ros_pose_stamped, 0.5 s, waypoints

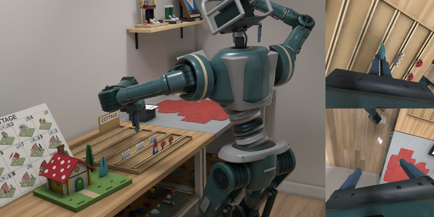R 361 -328 1257, 0 0 -100, 58 82 0, 110. L 464 259 907, 13 -18 -97, -75 -66 2, 6. Base. Camera -1316 1148 1510, 83 -49 -26, -51 -86 -3
right_pose: {position: {x: 0.3612, y: -0.3279, z: 1.2574}, orientation: {x: 0.302, y: 0.953, z: -0.002, w: 0.003}}
right_gripper: {position: 0.1100}
left_pose: {position: {x: 0.4637, y: 0.2595, z: 0.9075}, orientation: {x: 0.906, y: -0.408, z: 0.099, w: 0.057}}
left_gripper: {position: 0.0056}
base: {forward: 0.0000, left: 0.0000, turn_left: 0.000}

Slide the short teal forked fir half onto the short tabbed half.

right_pose: {position: {x: 0.3613, y: -0.3280, z: 1.2574}, orientation: {x: 0.302, y: 0.953, z: -0.002, w: 0.003}}
left_pose: {position: {x: 0.4138, y: 0.3439, z: 0.9455}, orientation: {x: 0.990, y: -0.128, z: 0.055, w: 0.030}}
left_gripper: {position: 0.0004}
base: {forward: -0.0002, left: 0.0000, turn_left: 0.000}
